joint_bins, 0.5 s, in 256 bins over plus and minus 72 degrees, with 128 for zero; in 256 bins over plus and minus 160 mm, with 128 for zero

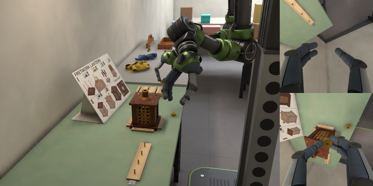R joints -48 -17 110 -39 -44 -123, 391 39 979, 30 22 -93, -93 -16 -33, 16, tips 0 -16 144, 12 17 146, -12 17 146. L joints 46 -14 129 -47 -89 -85, 271 558 1105, 25 43 -87, -78 62 9, 46, tips 0 32 146, 12 -31 146, -12 -31 147. Torso joints 810. Base. Camera 197 1335 1441, 22 -90 -38, -97 -23 -3

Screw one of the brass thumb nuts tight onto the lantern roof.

121 160 109 154 106 93 3 128 128 128 128 128 128 128 128 128 128 128 128 128 128 128 93 128 128 128 128 128 128 128 128 128 128 128 128 128
